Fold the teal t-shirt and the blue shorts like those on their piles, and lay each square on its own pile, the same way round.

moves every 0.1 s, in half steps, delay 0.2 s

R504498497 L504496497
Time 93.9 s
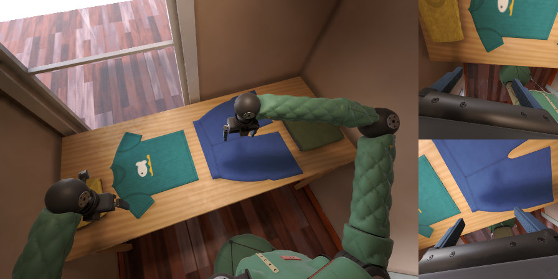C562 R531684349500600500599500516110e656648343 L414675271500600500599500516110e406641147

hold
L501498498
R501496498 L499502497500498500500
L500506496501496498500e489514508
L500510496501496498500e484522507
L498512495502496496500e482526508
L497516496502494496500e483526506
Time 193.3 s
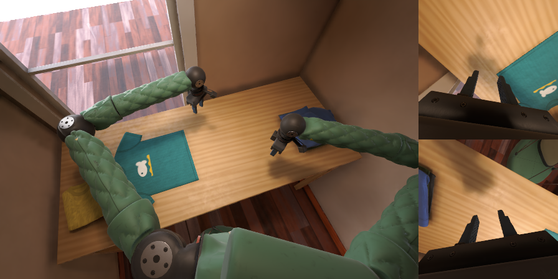C562 R577705343500600500445500417043e695650301 L484702401500600500445500417043e376651335

hold
B500500501
B500497507
B500493517
B500488528
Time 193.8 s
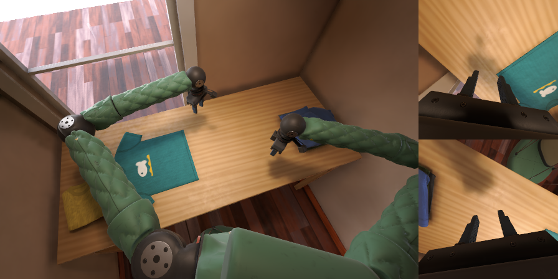C562 R576705343500600500445500417043e695650301 L484702401500600500445500416043e376651335

L503496497 B501484537
B501480547
B501477555
B501474562
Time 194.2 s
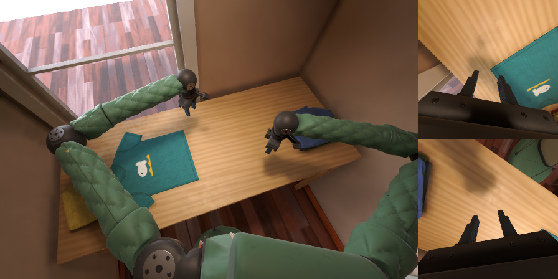C562 R570705347500600500452500412043e693650313 L473702396500600500453500412043e372651323

B502472569
B502469575
B502468578
B503465584
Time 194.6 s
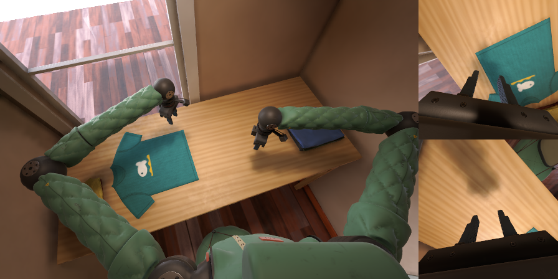C562 R554705352500600500470500405043e682650340 L450702382500600500470500405043e365651293

B503465583
B502466583
B502467582
B502467580
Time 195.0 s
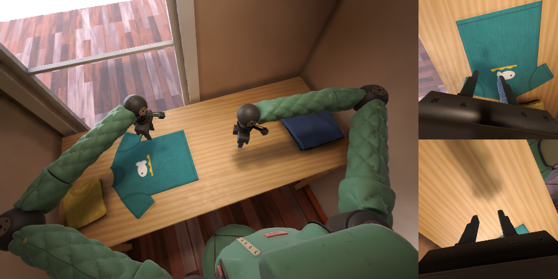C562 R534705354500600500493500400043e661650373 L426702359501600500493500400043e364651253

B502468575
B502470572
B502473565
B501476558
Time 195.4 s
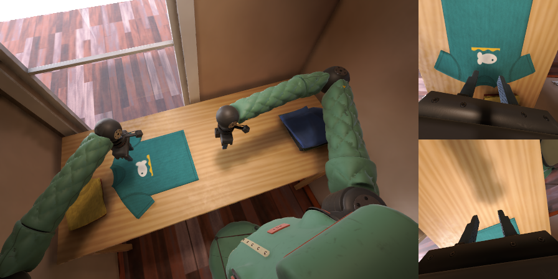C562 R514705352500600500516500401043e634650399 L408702332501600500516500401043e372651214

B501479550
B501483541
B501487532
B500492521
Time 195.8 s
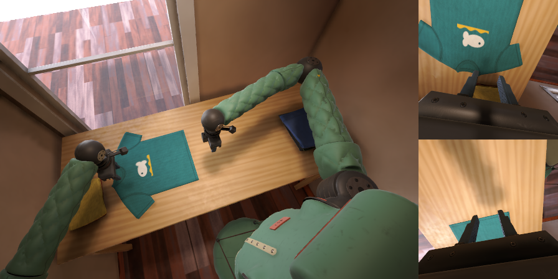C562 R501705348500600500532500405043e610650414 L399702311500600500532500405043e384651187

B500496510
hold
hold
hold
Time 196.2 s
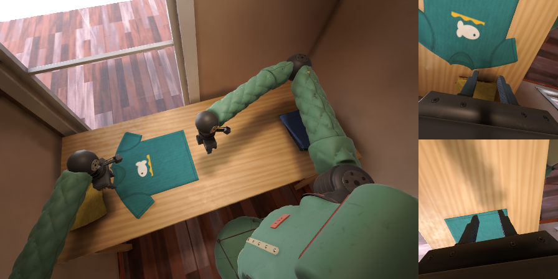C562 R497705346500600500537500407043e599650419 L397702303500600500537500407043e389651177

E511500
E532500
E553500
E558500
E543500
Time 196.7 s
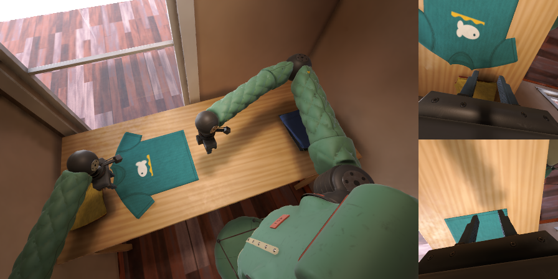C562 R497705346500600500537500407043e599650419 L397702303500600500537500407043e389651177

hold
hold
hold
hold
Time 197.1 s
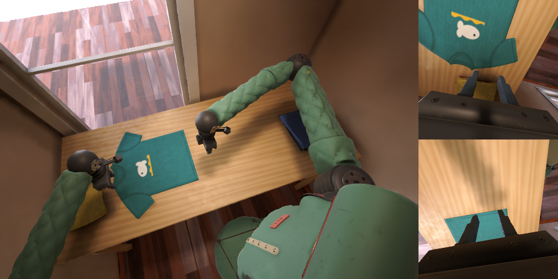C562 R497705346500600500537500407043e600650419 L397702303500600500537500407043e389651177

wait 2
R498502497 L500502500
R490508492 L496510501
R482516488 L491520501
R475522485500502500500 L487528502500502500500
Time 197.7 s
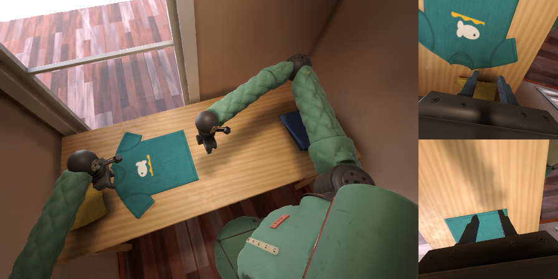C562 R497705346500600500537500407043e599650419 L397703303500600500537500407043e389651177

R469528483 L482536503
R466534482 L481540504
R465538481500502500500 L482542505501502502500
R467540481 L483546504501504502497
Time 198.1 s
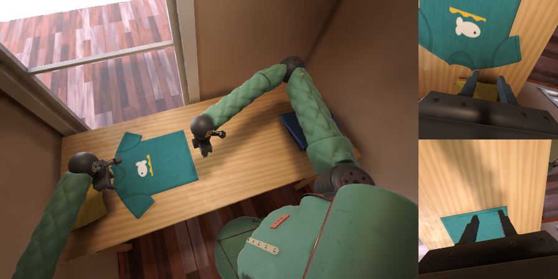C562 R491710343500600500536500407043e592653418 L394709304501600500536500407043e389654177

R471540483501502502500 L485546503
R475542485501502502497 L487546502498502501500e499518516
R478544489e465524492 L490546502e499514520
R480544489500502500500 L491546501500502500500
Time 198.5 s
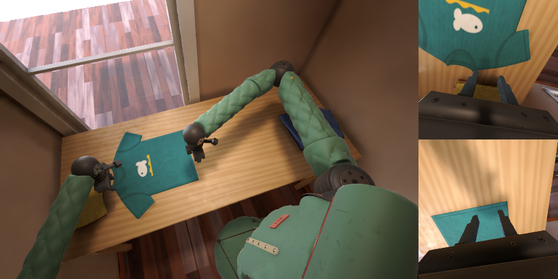C562 R484719339500600500535500406043e583658417 L390719305500600500534500406040e389658178

R484542491 L496546501
R488546494500502500500 L497548499500502500500
R492546496 L498546501
R493546497 L500546500
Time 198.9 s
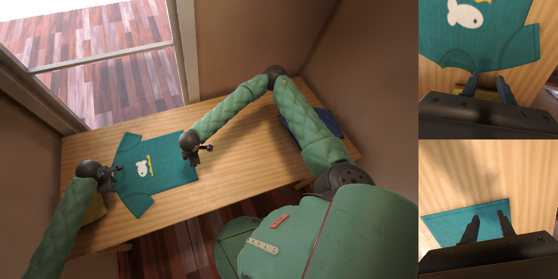C562 R479728337501600500533500406040e577662415 L387728305500600500533500406040e389661179

R496550498 L501546497
R496548498 L501544497
R498544497 L500540500
R499536498e492520496 L502534499e500514517
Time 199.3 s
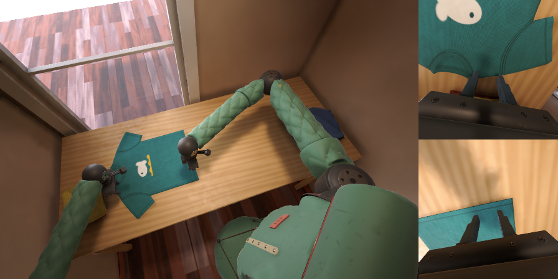C562 R477739336501600500533500406040e575669414 L386740305501600500533500406040e390666180

R500528500e496514498 L502524499
R503518501 L503514501
L503504501
R503500498
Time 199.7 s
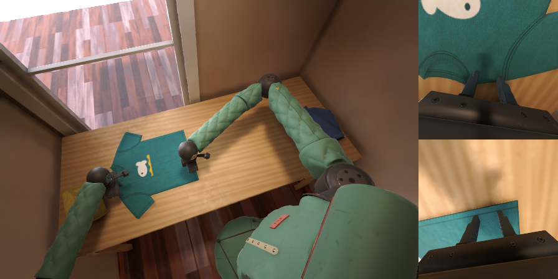C562 R476748336501600500533500406040e574673413 L386748305500600500533500406040e390668180

R502498499
hold
L503498501
R503502501 L503502501
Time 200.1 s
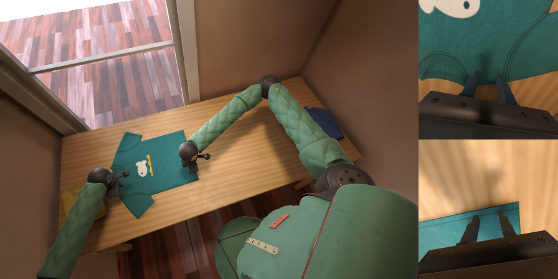C562 R476749336501600500533500406040e574673413 L386749305500600500533500406040e390669181

R503508501 L503508501
R503510501 L502510499
R502510499 L503510501
R502506499 L503506501
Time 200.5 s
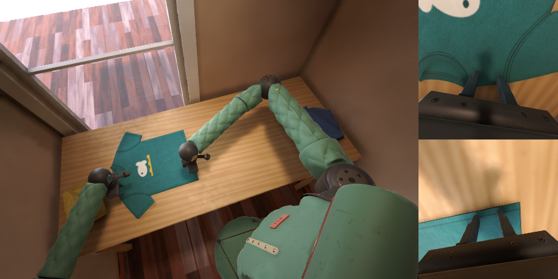C562 R476751336501600500533500406040e574674413 L386751305500600500533500406040e390669181

R502504499 L504506499
hold
L503504501
hold
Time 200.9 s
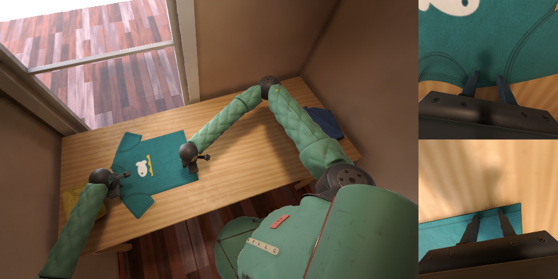C562 R476751336500600500533500406040e573675413 L386752305500600500533500406040e390670181

hold
R503502501
L504502499
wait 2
R503502501499500503494 L504502499500500500493
L503502501
R502502503500500500490 L502502503500500500490
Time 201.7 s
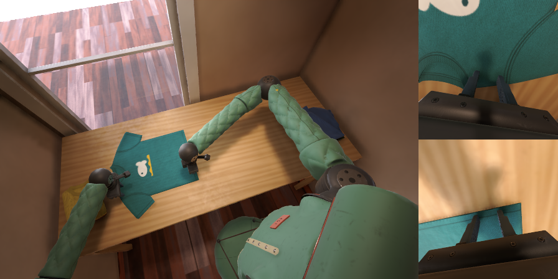C562 R476751336501600500533500406040e573675413 L386752305500600500533500406040e390670181

R501502504 L501502504
R499502506500500500494 L501502504498500501495
R500502507 L502502506
R500502507500500500496 L502502506500500500495
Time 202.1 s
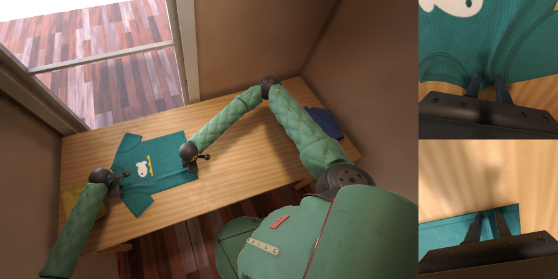C562 R476751336500600500533500406030e574675413 L386752306500600500533500406030e390670181

R500502507 L502502506
R500502507500500500495 L501502504500500500496
R500502507 L501504504
R500502507501502502496 L501502504500500500495
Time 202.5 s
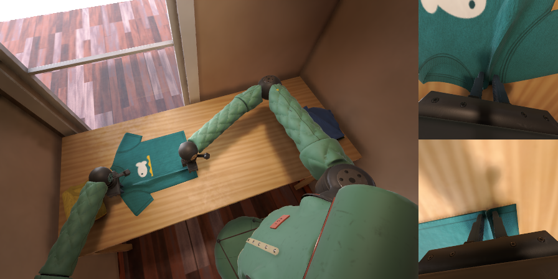C562 R476751338500600500533500406015e574675413 L386752307500600500533500406016e390670183

L501502504
R501502504500500500494 L501504504500500500495
R500502507500500500494 L499502506500500500495
R498502508 L500502507
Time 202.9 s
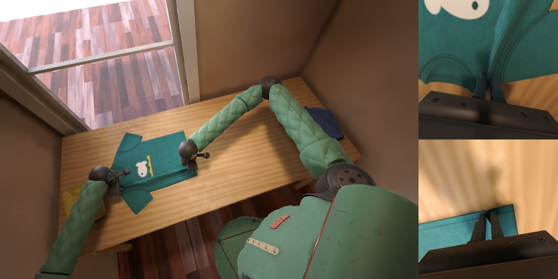C562 R475751339500600500532500405005e575675413 L385751308500600500533500406004e390670184

hold
R502502503
R504502502500500500490
L502504499
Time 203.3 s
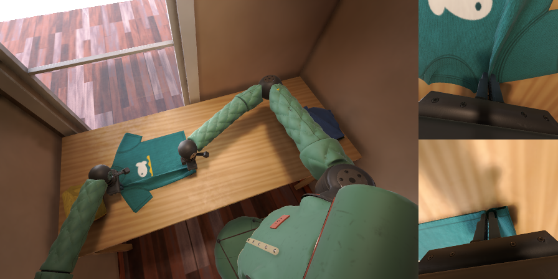C562 R475751340500600500532500405005e575674413 L385752309501600500533500406004e390671185

hold
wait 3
R503498501 L503500501499500503500
R503494501 L503496501501502504500
R502488503503500501500 L503490501502502503500
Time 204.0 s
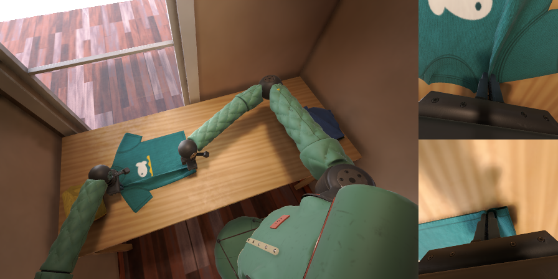C562 R475751340500600500532500405004e575674413 L385752309501600500533500406004e390671185

R502482503 L501482502
R502474503504500502500 L499474503504500502500
R503472505504500502500 L499470503506500501500
R503468508507500503500 L499466506507500503500
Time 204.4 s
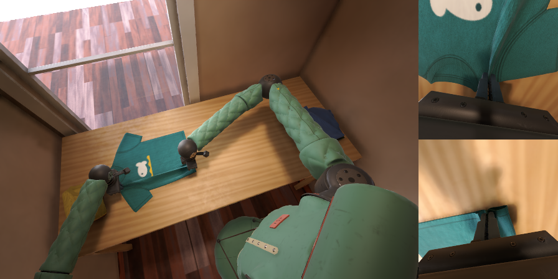C562 R475750340500600501532501405004e575673413 L384750309499600501532501405004e390670184

R502466510507500503500 L498464508507500503500
R499464513507498503500 L498462511507500503500
R499466513508498502500 L496462512507500503500
R497466514509500503500 L497462514509500503500
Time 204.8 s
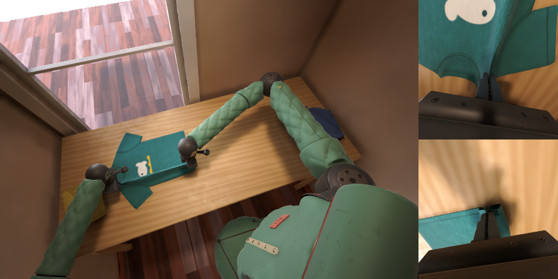C562 R475744342498600505532506405004e575670414 L384744311497600505532506405004e390668182

R496464515509500503500 L497460517509500503500
R495464518509500503500 L496460519509500503500
R496464519509500503500 L496460522511500505500e497488517
R494464523511500505500 L494462523511500505500e497490514
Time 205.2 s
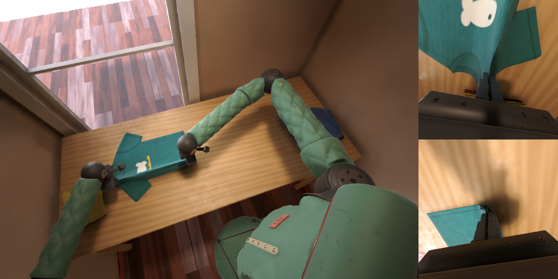C562 R474737345496599511533512406004e575665414 L383737313496599511532512406004e390667181

R494466523512500504500 L493460525511500505500
R494468523512500504500 L492462527512500504500
R493470525512500504500e493476500 L492464527512500504500
R494470526512500504500 L493464529511500505500
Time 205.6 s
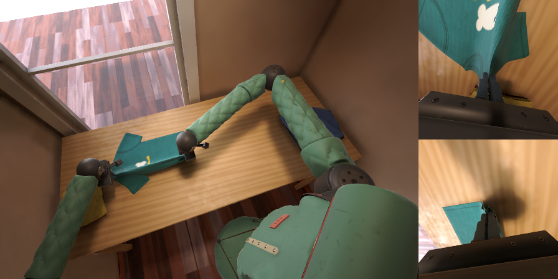C562 R472730349494598519532520407004e575660415 L381729318493598519531520407004e389664182

R494474526512500504500 L493466529511500505500
R494476526513500505500 L493470529512500504500
R494478526513500505500 L493472529513500505500
R494480523513500505500 L492472530513500505500
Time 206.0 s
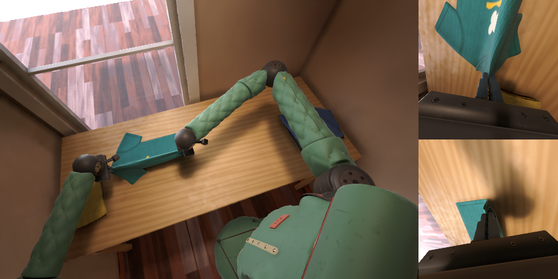C562 R470724355491596527532528409004e575655415 L379722324490596527531528409004e389663183

R494480526512500504500 L492474530513500505500
R494482526512500504500 L492476530512500504500
R494484526513500505500 L493478532513500505500
R494486523513500505500 L493480529513500505500
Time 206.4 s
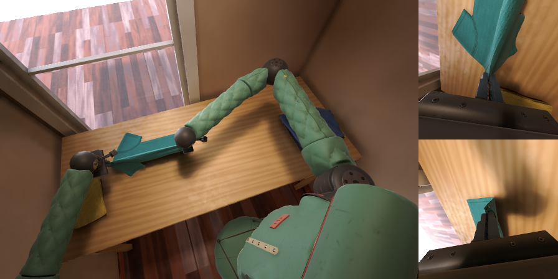C562 R468721360488593535530537412004e575652415 L377717331487593535530538412004e389663184

R495488521511500505500 L494484526511500505500
R495490518509500503500 L494484523509500503500e499502523
R497492517508500502500 L496488519507500503500
R499494513507500503500 L497490514507500503500
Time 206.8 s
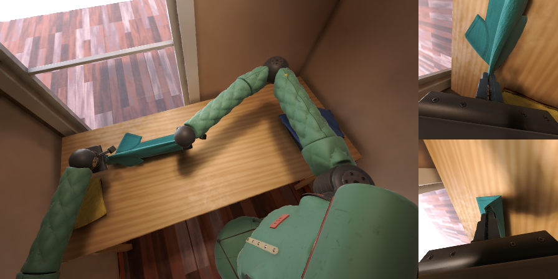C562 R466718365485589543529546416004e575650415 L375714337485589543528546416004e389664186

R500496507 L500492510
R502496503503500501500
hold
hold
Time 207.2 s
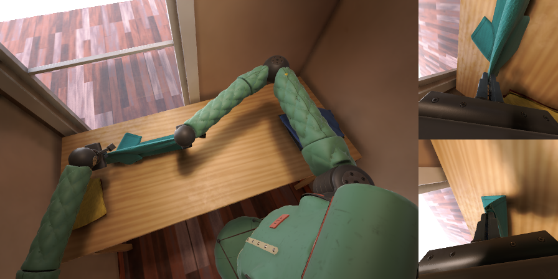C562 R465717368484587547528550418004e575649415 L373713340483587547528550418004e389663187

hold
hold
R503498501
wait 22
R503498498 L503496498503498501500
R505498497501502502500 L504498495
R505500494502502503500 L506500491503500501500
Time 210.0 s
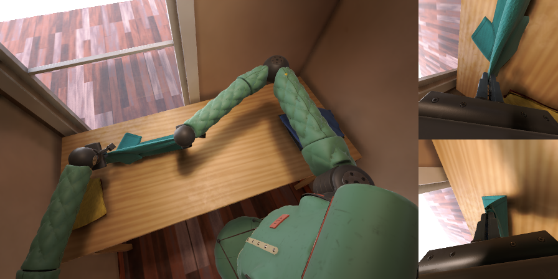C562 R465717368484587547529550418004e575649415 L374713340483587547528550418004e389663187

R506500491504500502500 L508502490504500502500
R506502488504500502500 L506504488506500501500
R508502487507500503500 L507504485506500501500
R509504484507500503500 L509506482507500503500
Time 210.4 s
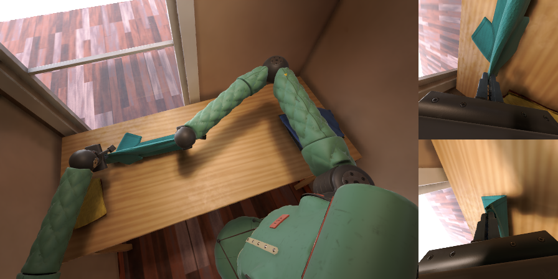C562 R466718367483586549527551419004e574650415 L374713339483586549528552419004e389664185

R509504482507500503500 L511508478508500504500
R509506482508500502500e478504496 L512512475508500504500
R510508479509500503500e477504494 L511512473507500503500
R510510476509500503500e477508494 L512512475508500502500e504516492
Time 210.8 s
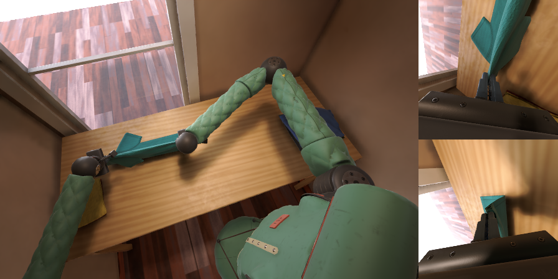C562 R467719364482583552526555421004e572650414 L376715335481583553527556422004e390666179

R513512476507500503500e478514493 L511514473508500502500e506512474
R512512475507500503500 L512514472509500503500
R513514474507500503500 L513518469507500503500
R513514474508500502500 L514518471507500503500
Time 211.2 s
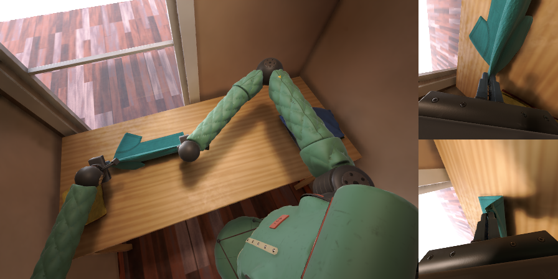C562 R468721359480580557526560424004e568651413 L377718329480579557526561425004e391668171

R512516475508500502500 L512518472507500503500
R511518473508500502500 L512520472507500503500
R510516476508500504500e464492486 L512518475508500504500
R511518478508500504500e455470485 L512522475509500503500
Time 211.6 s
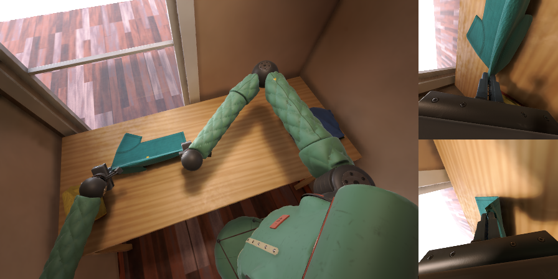C562 R471725353479576561525565428004e563654412 L379723323479576562525565428004e393670163

R510520479507500503500e452464480 L510522476508500502500
R510522479508500502500e448468478 L510526476508500502500
R510526479508500502500e456490482 L511526478508500504500
R511524480508500504500e463510482 L512526479508500504500
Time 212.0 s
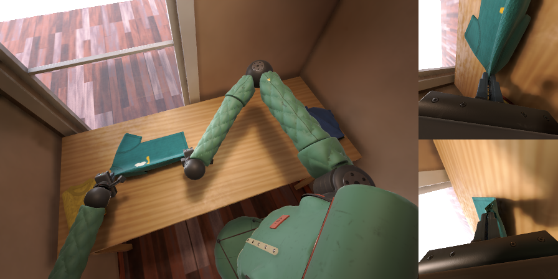C562 R472729348477572565523569432004e555649409 L381728318477572566524570432004e396672156

R512528479507502503500e456502479 L511528478507500503500
R510520479507500503500e449480472 L510520479507500503500
R508518477507500503500e454490476 L510518476507500503500
R512522475507500503500e465518481 L512524472507500503500
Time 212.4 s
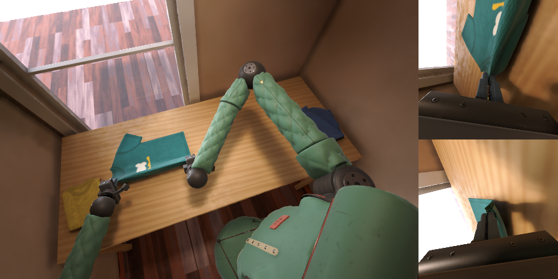C562 R474735344476568569522573436004e546647405 L383734313476568570522574436004e398675150

R510512476507500503500e465512481 L509510474507500503500
R515518475506500501500e457504474 L512516475506500501500
R512514475506500501500e448482468 L513512476507500503500
R512516475e455492470 L512518475
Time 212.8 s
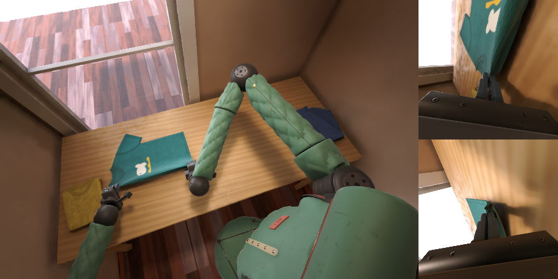C562 R475740339475564572520577439004e538647400 L384739308475564573521577440004e401677144

R510512476503500501500e468506478 L510514476
R511512480e481520486 L508512480
R510514483e486524490 L509516482
R507508485e482506488 L507508485
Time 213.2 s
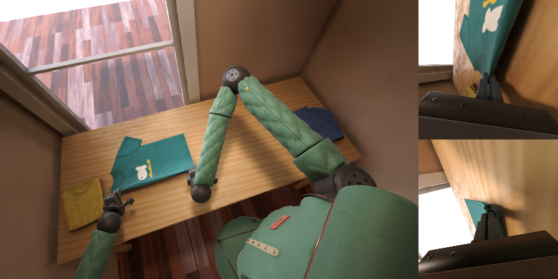C562 R477743334474562574520579441004e529645395 L386742303474561575520579442004e403677140

R507510485e475494481 L508510487
R506506488e475484481 L508508490
R506508491e480488485 L508510490
R504500495e486492487 L504500495
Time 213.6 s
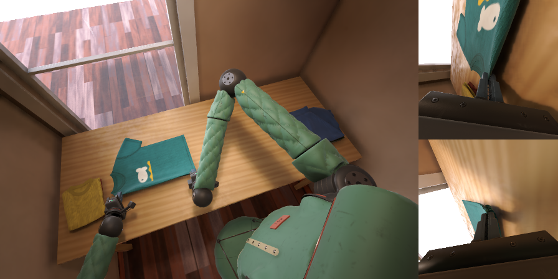C562 R478745331474562574520579442004e525647392 L387745300474561575520579442004e404677137

R505502497e491502494 L505502497e498504504
Re497502499
L502494499
hold
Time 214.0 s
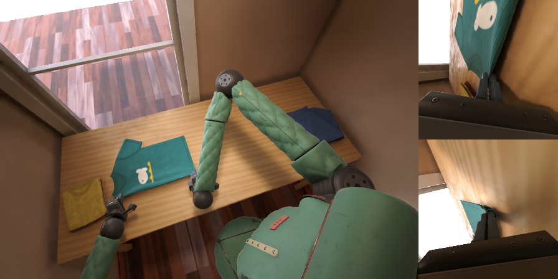C562 R479748329474562574520579442004e523645390 L388748298474562574520579442004e405679136

R502500499
hold
hold
hold
